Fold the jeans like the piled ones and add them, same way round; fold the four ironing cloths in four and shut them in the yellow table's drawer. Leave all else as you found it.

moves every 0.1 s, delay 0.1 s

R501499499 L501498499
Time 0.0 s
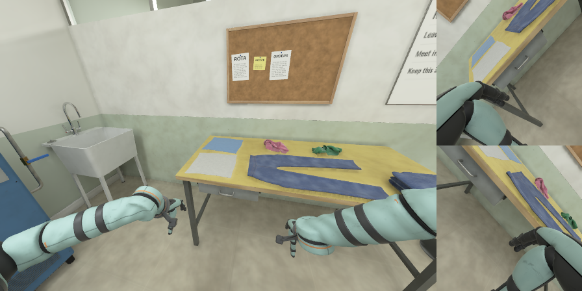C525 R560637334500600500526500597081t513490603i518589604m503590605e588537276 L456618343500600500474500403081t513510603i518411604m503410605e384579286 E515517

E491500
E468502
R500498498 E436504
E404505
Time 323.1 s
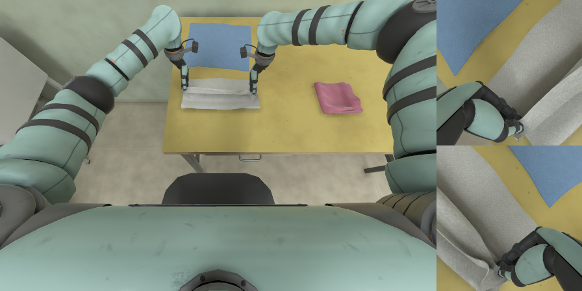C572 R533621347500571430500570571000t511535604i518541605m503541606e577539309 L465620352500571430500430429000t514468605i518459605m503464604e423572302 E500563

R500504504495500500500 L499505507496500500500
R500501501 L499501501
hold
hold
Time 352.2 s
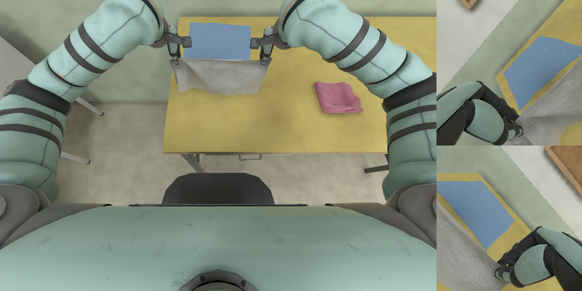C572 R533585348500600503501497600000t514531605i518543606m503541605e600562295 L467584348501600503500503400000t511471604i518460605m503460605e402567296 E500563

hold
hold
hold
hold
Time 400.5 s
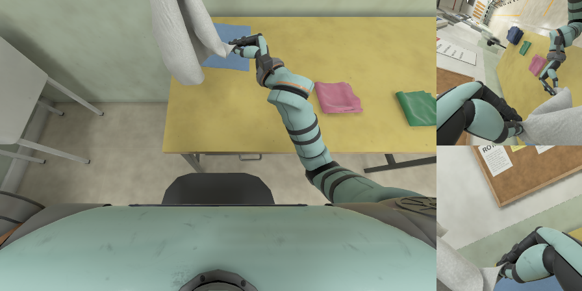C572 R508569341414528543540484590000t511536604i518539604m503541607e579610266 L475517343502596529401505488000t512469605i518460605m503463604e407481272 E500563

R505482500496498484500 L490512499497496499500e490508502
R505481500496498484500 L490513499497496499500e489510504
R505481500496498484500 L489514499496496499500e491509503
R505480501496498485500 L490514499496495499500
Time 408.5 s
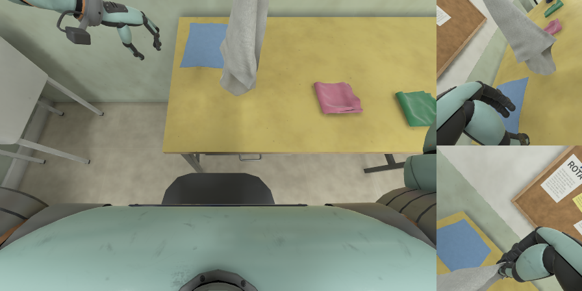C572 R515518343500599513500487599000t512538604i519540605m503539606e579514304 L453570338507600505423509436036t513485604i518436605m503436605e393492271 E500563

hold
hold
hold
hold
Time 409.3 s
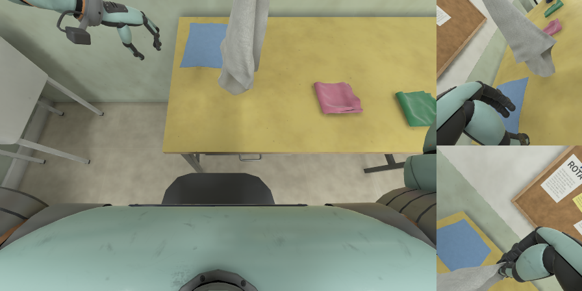C572 R515518343500599513500487599000t511538604i518540605m503539606e579514304 L453570338507600505423509436036t513485604i518436605m503436605e393492271 E500563

hold
hold
hold
hold
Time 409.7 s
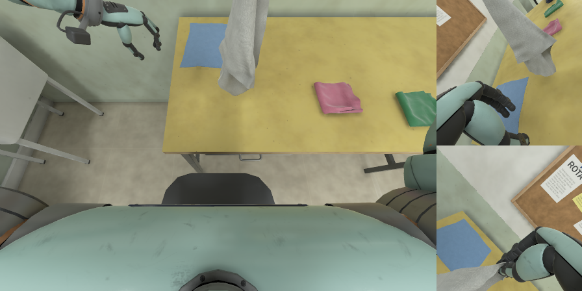C572 R515518343500599513500487599000t511538604i518540605m503539606e579514304 L453570338507600505423509436036t513485604i518436605m503436605e393492271 E500563

hold
hold
hold
hold
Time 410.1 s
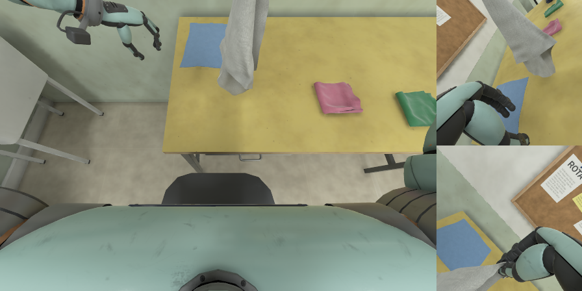C572 R515518343500599513500487599000t512538604i519540605m503540606e579514304 L453570338507600505423509436036t513485604i518436605m503436605e393492271 E500563

hold
hold
hold
hold
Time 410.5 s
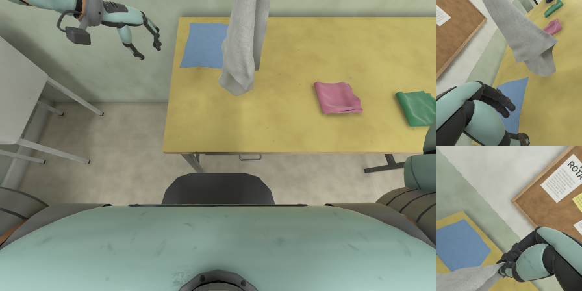C572 R515518343500599513500487599000t512538604i519540605m503540606e579514304 L453570338507600505423509436036t513485604i518436605m503436605e393492271 E500563

hold
hold
hold
hold
hold
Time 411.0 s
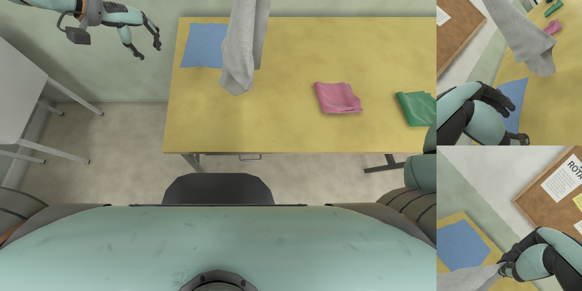C572 R515518343500599513500487599000t512538604i518540605m503540606e579514304 L453570338507600505423509436036t513485604i518436605m503436605e393492271 E500563

hold
hold
hold
hold
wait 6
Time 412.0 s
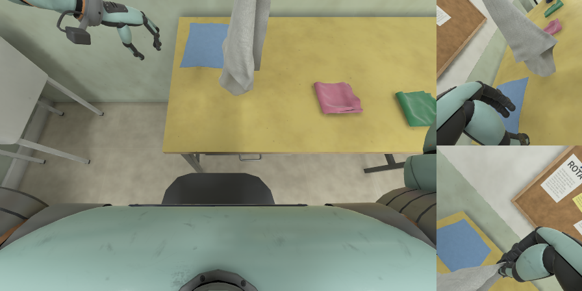C572 R515518343500599513500487599000t511538604i518540605m503540606e579514304 L453570338507600505423509436036t513485604i518436605m503436605e393492271 E500563

hold
hold
hold
hold
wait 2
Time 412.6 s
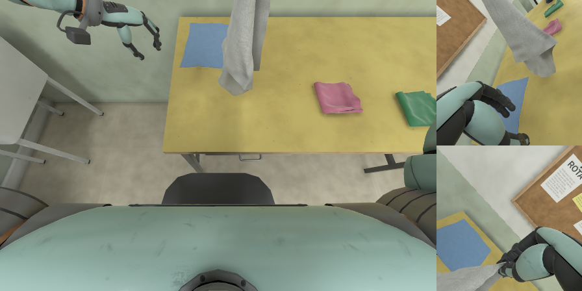C572 R515518343500599513500487599000t511538604i518540605m503540606e579514304 L453570338507600505423509436036t513485604i518436605m503436605e393492271 E500563

hold
hold
hold
hold
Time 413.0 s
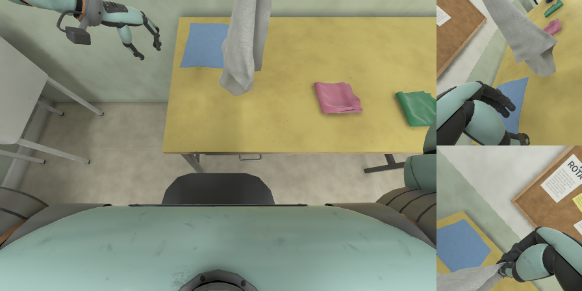C572 R515518343500599513500487599000t511538604i518540605m503540606e579514304 L453570338507600505423509436036t513485604i518436605m503436605e393492271 E500563

hold
hold
hold
hold
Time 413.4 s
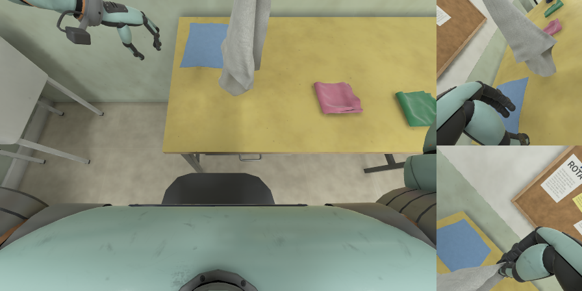C572 R515518343500599513500487599000t511538604i518540605m503540606e579514304 L453570338507600505423509436036t513485604i518436605m503436605e393492271 E500563

hold
hold
hold
hold
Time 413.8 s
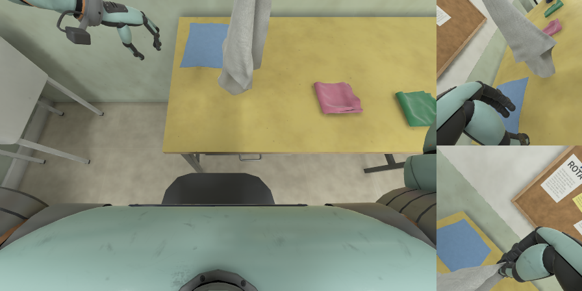C572 R515518343500599513500487599000t511538604i518540605m503540606e579514304 L453570338507600505423509436036t513485604i518436605m503436605e393492271 E500563

hold
hold
hold
hold
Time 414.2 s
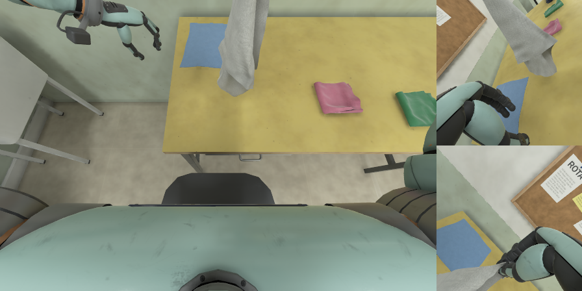C572 R515518343500599513500487599000t511538604i518540605m503540606e579514304 L453570338507600505423509436036t513485604i518436605m503436605e393492271 E500563

hold
hold
hold
hold
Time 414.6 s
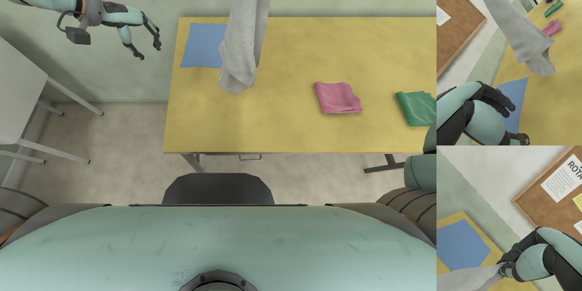C572 R515518343500599513500487599000t511538604i518539605m503540606e579514304 L453570338507600505423509436036t513485604i518436605m503436605e393492271 E500563

hold
hold
hold
hold
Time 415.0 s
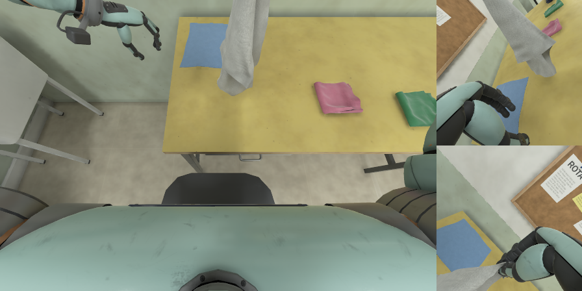C572 R515518343500599513500487599000t511538604i518539605m503540606e579514304 L453570338507600505423509436036t513485604i518436605m503436605e393492271 E500563

hold
hold
hold
hold
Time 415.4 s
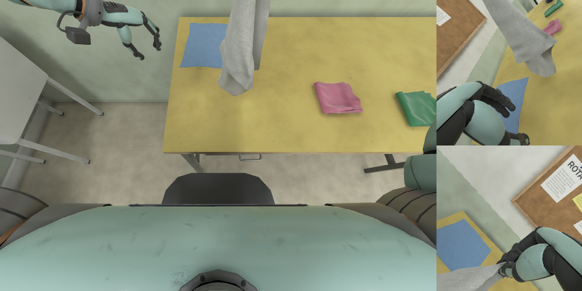C572 R515518343501599513500487599000t511538604i518539605m503540606e579514304 L453570338507600505423509436036t513485604i518436605m503436605e393492271 E500563

hold
hold
hold
hold
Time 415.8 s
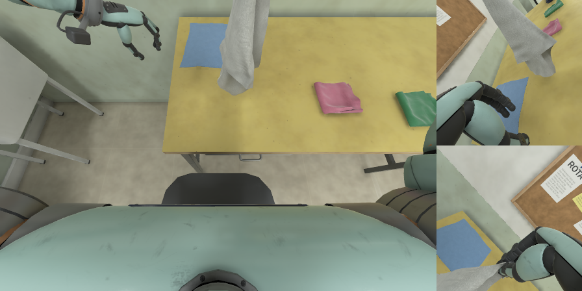C572 R515518343501599513500487599000t511538604i518539605m503540606e579514304 L453570338507600505423509436036t513485604i518436605m503436605e393492271 E500563

hold
hold
hold
hold
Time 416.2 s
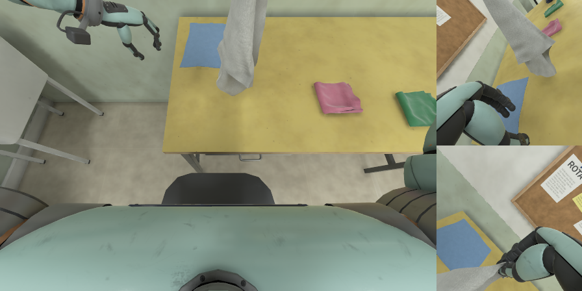C572 R515518343500599513500487599000t511538604i518539605m503540606e579514304 L453570338507600505423509436036t513485604i518436605m503436605e393492271 E500563

hold
hold
hold
hold
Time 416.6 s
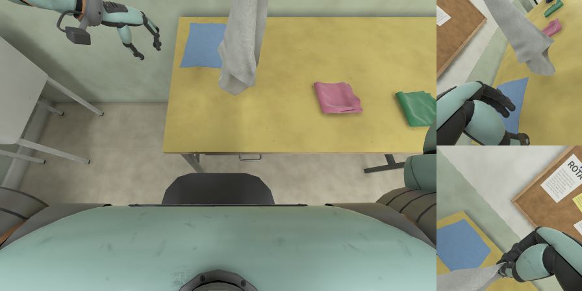C572 R515518343500599513500487599000t511538604i518540605m503540606e579514304 L453570338507600505423509436036t513485604i518436605m503436605e393492271 E500563

hold
hold
hold
hold
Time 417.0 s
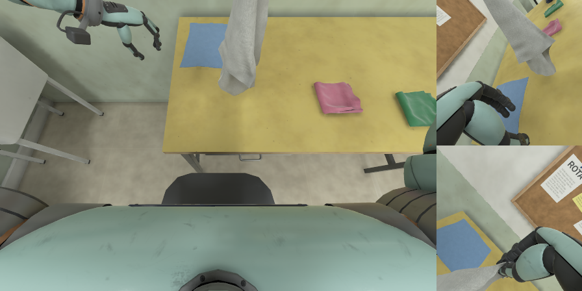C572 R515518343500599513500487599000t511538604i518540605m503540606e579514304 L453570338507600505423509436036t513485604i518436605m503436605e393492271 E500563

hold
hold
hold
hold
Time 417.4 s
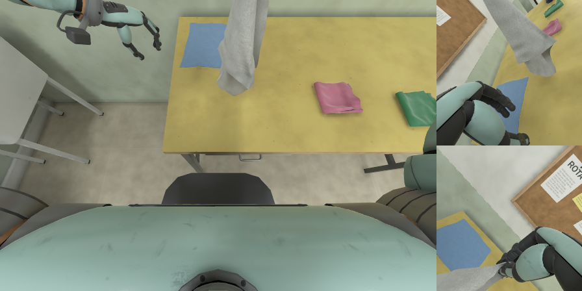C572 R515518343500599513500487599000t511538604i518540605m503540606e579514304 L453570338507600505423509436036t513485604i518436605m503436605e393492271 E500563

hold
hold
hold
hold
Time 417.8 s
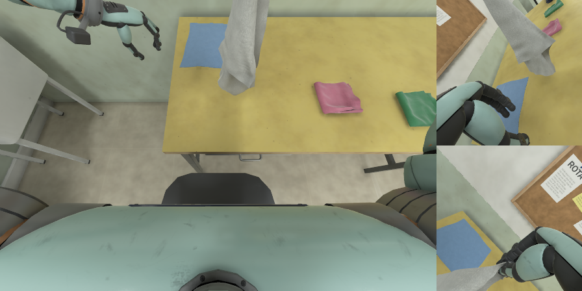C572 R515518343500599513500487599000t511538604i518540605m503540606e579514304 L453570338507600505423509436036t513485604i518436605m503436605e393492271 E500563

hold
hold
hold
hold
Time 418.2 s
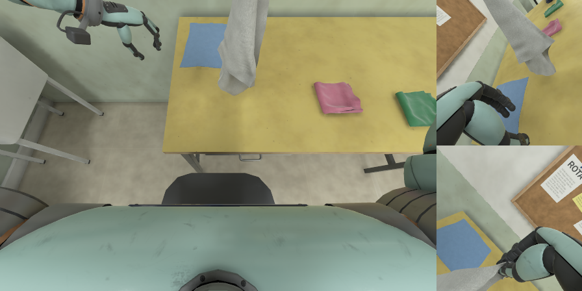C572 R515518343500599513500487599000t511538604i518540605m503540606e579514304 L453570338507600505423509436036t513485604i518436605m503436605e393492271 E500563

hold
hold
hold
hold
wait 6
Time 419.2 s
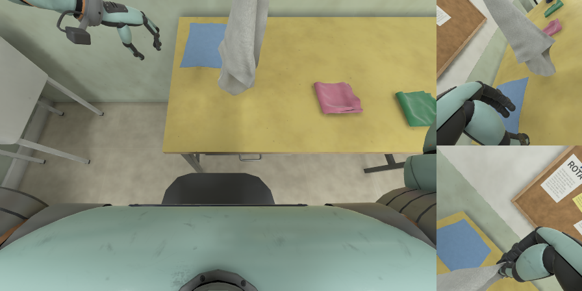C572 R515518343500599513500487599000t511538604i518540605m503540606e579514304 L453570338507600505423509436036t513485604i518436605m503436605e393492271 E500563

hold
hold
hold
hold
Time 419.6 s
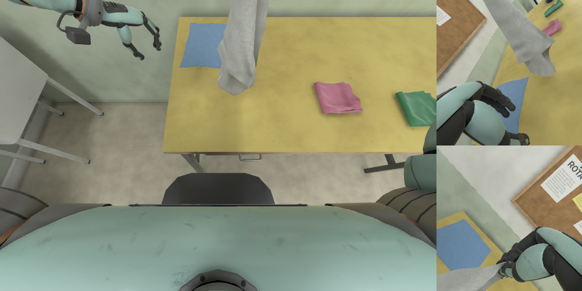C572 R515518343500599513500487599000t511538604i518540605m503540606e579514304 L453570338507600505423509436036t513485604i518436605m503436605e393492271 E500563

hold
hold
hold
hold
